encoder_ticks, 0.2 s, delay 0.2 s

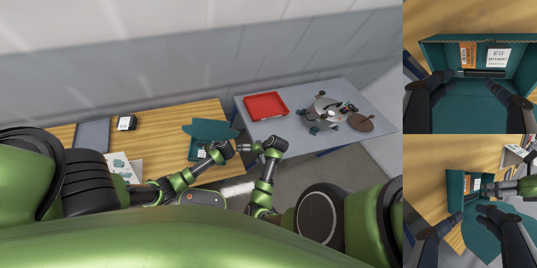R joints 18 -8 107 15 -93 -109, 427 -189 160, 9 79 -61, -17 61 77, 21, tips 0 -20 146, 12 18 147, -12 18 147. L joints -49 2 95 -39 -110 -50, 413 -28 122, 28 -8 -96, 12 99 -5, 49, tips 0 33 145, 12 -35 146, -12 -32 147. Torso joints 766. Base. Camera 96 6 952, 46 6 -89, 12 -99 0
2249,1957,3270,2216,988,806,21,0,-20,146,12,18,147,-12,18,147,1489,2074,3124,1599,801,1474,49,0,33,145,12,-35,146,-12,-32,147,766,0,0,2048

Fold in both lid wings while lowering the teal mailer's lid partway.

2188,1966,3373,2144,1014,688,21,0,-20,146,12,19,147,-12,19,147,1612,1905,3427,1580,956,1154,44,0,30,145,12,-30,146,-12,-30,147,766,0,0,2048
